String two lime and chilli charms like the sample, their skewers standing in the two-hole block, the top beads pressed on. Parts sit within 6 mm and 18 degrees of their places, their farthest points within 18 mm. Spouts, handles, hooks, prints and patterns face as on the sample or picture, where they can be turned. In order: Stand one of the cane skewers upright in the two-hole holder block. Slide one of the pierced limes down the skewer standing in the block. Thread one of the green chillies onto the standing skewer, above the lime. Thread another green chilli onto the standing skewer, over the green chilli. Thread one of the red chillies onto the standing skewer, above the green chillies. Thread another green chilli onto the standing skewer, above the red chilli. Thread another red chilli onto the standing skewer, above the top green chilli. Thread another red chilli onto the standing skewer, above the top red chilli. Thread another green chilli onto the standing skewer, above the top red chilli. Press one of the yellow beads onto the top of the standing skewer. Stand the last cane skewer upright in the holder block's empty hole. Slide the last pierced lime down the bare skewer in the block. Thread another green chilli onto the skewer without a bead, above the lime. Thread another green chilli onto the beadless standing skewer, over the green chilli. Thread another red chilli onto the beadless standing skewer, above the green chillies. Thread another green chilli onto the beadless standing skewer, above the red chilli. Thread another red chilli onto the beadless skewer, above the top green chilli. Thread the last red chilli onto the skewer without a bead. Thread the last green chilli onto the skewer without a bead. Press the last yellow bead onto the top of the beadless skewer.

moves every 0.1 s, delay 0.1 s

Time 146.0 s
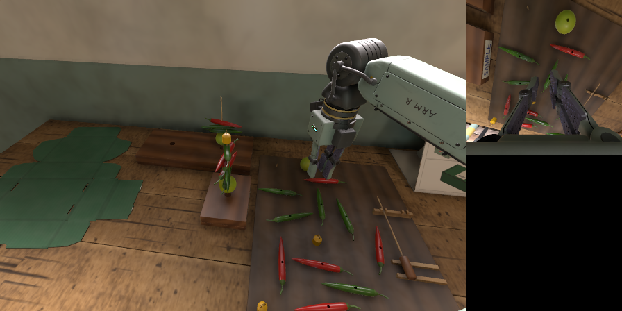C541 R552595345500600501598500517021e583546263

R530522474500513500500
R527525477500507500500
R523526480
R516521486
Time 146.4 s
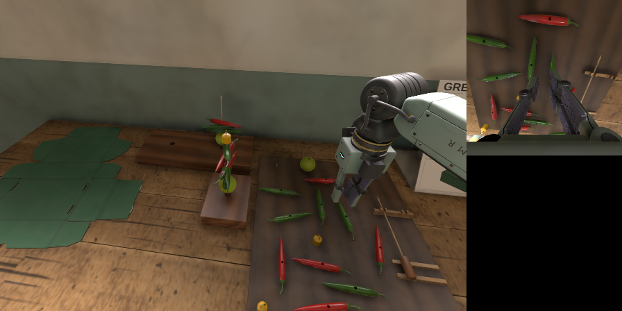C541 R565605334500600501600500501021e587550248

R509513493
R504507497
hold
hold
